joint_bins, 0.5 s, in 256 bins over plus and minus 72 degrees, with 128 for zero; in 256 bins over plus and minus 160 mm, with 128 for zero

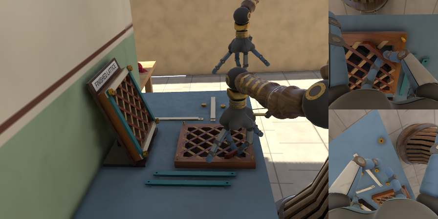R joints 83 92 -128 135 62 -63 -49, 388 -398 169, 0 0 -100, -29 96 0, 19, tips 0 -20 178, 146 0 158, 0 19 179, -146 0 158. L joints 63 56 -121 120 45 -85 24, 448 171 50, 0 0 -100, -69 72 0, 6, tips 0 13 178, 136 0 166, 0 -13 178, -146 0 157. Torso joints 510. Base. Camera 527 1216 713, 16 -89 -42, -99 -14 -9

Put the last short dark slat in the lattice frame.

128 128 128 128 128 128 128 25 128 128 128 128 128 128 128 128 128 128 128 128 128 127 126 126 127 130 127 0 128 128 128 128 128 128 128 128 128 128 128 128 128 128 128 128
